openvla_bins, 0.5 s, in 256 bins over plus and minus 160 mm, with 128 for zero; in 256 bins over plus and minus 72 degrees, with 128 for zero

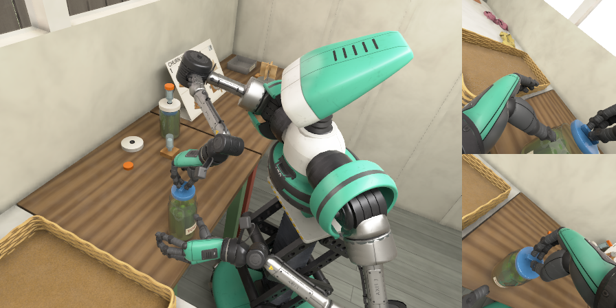R -139 87 919, -17 74 66, -89 -40 22, 6, tips 17 35 123, 25 55 125, 7 57 124, -10 43 56, -22 42 51. L -140 196 845, -64 -39 67, 77 -32 55, 96, tips 15 11 123, 21 -105 124, 4 -105 125, -13 -106 122, -28 -104 102. Base. Camera 880, 11 -77 -63

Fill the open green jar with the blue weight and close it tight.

128 128 128 128 128 128 0 128 128 128 128 128 128 128 128 128 128 128 128 128 128 128 140 141 196 124 146 138 255 128 128 128 128 128 128 128 128 128 128 128 128 128 128 128 128 128 128
